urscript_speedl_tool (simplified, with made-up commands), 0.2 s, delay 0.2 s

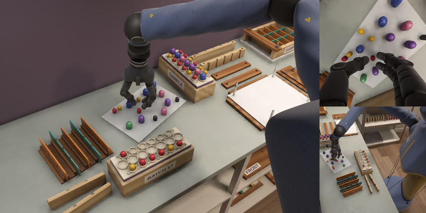R -46 806 862, 0 100 0, 100 0 -3, 18, tips 0 -21 176, 15 19 178, -15 20 178. Camera 866, 3 69 72, 100 -4 0

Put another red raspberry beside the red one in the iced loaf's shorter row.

speedl(in_tool([-0.001, 0.001, 0.042, 0.00, 0.00, 0.00]), a=5)
rq_move(225)
set_thumb([0.000, 0.000, 0.000])
set_index([0.000, 0.000, 0.000])
set_middle([0.000, 0.000, 0.000])
